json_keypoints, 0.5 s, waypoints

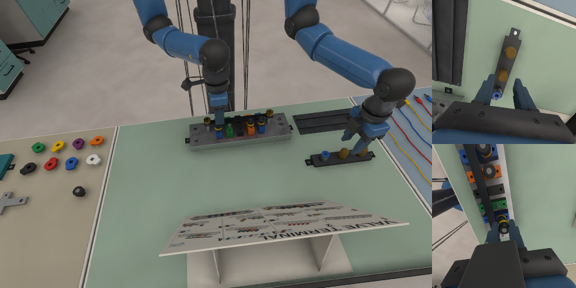R 371 2 134, 0 -1 -100, 100 8 0, 23. L 472 406 88, 0 0 -100, 98 19 0, 42. Base. Camera 870 23 659, -60 -5 -80, 1 100 -7
{"right": {"points": [370.4, 2.9, 253.7, 349.2, -0.2, 133.7, 392.0, 3.4, 133.7]}, "left": {"points": [471.8, 406.1, 208.0, 502.3, 412.5, 88.0, 441.5, 400.5, 87.9]}, "base": [0.0, 0.0, 0.000]}

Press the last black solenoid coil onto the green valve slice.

{"right": {"points": [359.3, 33.7, 240.6, 342.6, 31.5, 120.7, 375.3, 34.4, 120.6]}, "left": {"points": [471.6, 405.6, 207.7, 501.7, 411.9, 87.6, 440.8, 400.4, 87.7]}, "base": [-0.2, 0.1, -0.001]}
